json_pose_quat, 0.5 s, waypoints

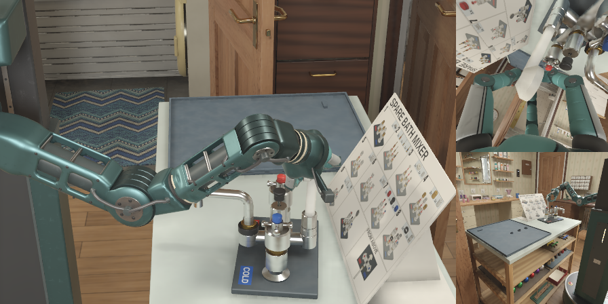R 59 630 227, -73 18 -65, -19 -98 -5, 31, tips 0 -30 153, 18 10 150, -18 10 150. Base. Camera 1314 412 956, -87 5 -48, 6 100 -1
{"arm": {"position": [0.059, 0.630, 0.227], "rotation": [0.062, -0.906, 0.078, 0.411], "gripper": 0.031, "thumb": [0.000, -0.030, 0.153], "index": [0.018, 0.010, 0.150], "middle": [-0.018, 0.010, 0.150]}, "base": [0.000, 0.000, 0.000]}

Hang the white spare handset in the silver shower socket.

{"arm": {"position": [0.060, 0.630, 0.228], "rotation": [0.064, -0.906, 0.082, 0.410], "gripper": 0.037, "thumb": [0.000, -0.033, 0.153], "index": [0.021, 0.012, 0.150], "middle": [-0.021, 0.012, 0.150]}}
